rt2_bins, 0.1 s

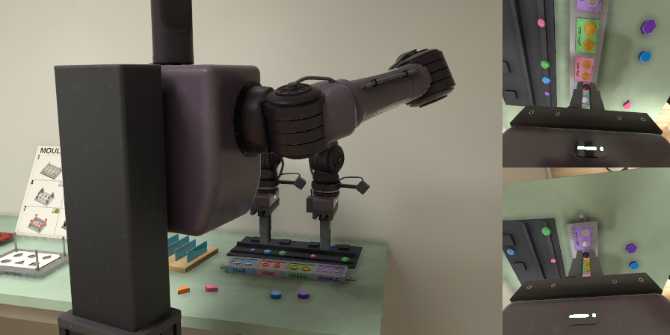R 453 -136 88, 0 0 -100, -98 -22 0, 12. L 420 10 89, 0 0 -100, -98 -22 0, 12. Base. Camera -696 -564 497, 86 47 -18, 48 -88 -1

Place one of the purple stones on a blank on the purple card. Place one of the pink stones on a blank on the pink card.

0 128 128 119 128 128 128 255 128 128 120 128 128 128 255 128 128 128
